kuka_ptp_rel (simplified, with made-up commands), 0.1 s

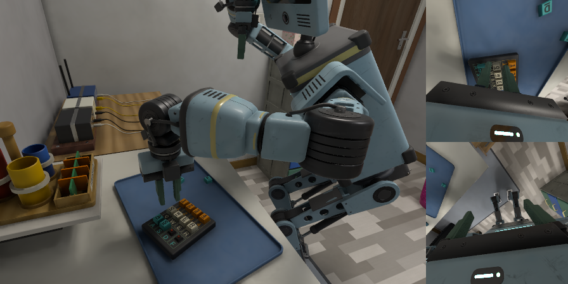R joints 154 2 -65 87 120 -115 98, 363 36 326, 0 0 -100, 0 -100 0, 110. L joints -19 108 54 96 99 -88 -38, 496 489 65, 0 1 -100, -84 -54 0, 25. Torso joints 268. Base. Camera 341 932 467, 11 -87 -48, -99 -14 2

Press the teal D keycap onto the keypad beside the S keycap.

L: PTP_REL {A1 -0.27, A2 1.69, A3 0.23, A4 2.24, A5 0.45, A6 0.99, A7 -5.31}
